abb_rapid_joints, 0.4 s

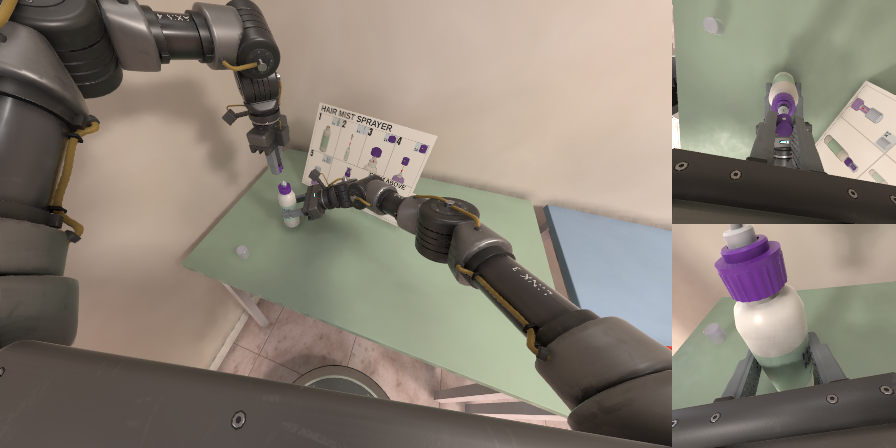R joints 71 -11 -98 35 -18 38 60, 608 231 72, -6 93 -37, 100 6 0, 50. L joints 117 20 -121 78 -75 29 -135, 608 235 231, 0 0 -100, 98 -18 0, 18. Torso joints 669. Base. Camera 126 9 600, 63 9 -77, 13 -99 0
T_ROB_R: MoveAbsJ [70.6,-11.0,-97.6,35.5,-18.5,38.3,59.6], vmax, fine, tool0;
T_ROB_R: g_MoveTo 49.7;
T_ROB_L: MoveAbsJ [117.1,20.0,-121.2,78.0,-74.5,29.1,-135.3], vmax, fine, tool0;
T_ROB_L: g_MoveTo 17.6;
Set_torso [668.9];
Set_base [0.0,0.0,0.0];

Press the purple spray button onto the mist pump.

T_ROB_R: MoveAbsJ [70.6,-11.1,-97.6,35.3,-18.4,38.4,59.5], vmax, fine, tool0;
T_ROB_R: g_MoveTo 40.3;
T_ROB_L: MoveAbsJ [117.7,18.8,-122.6,78.1,-73.0,30.3,-135.4], vmax, fine, tool0;
T_ROB_L: g_MoveTo 0.3;
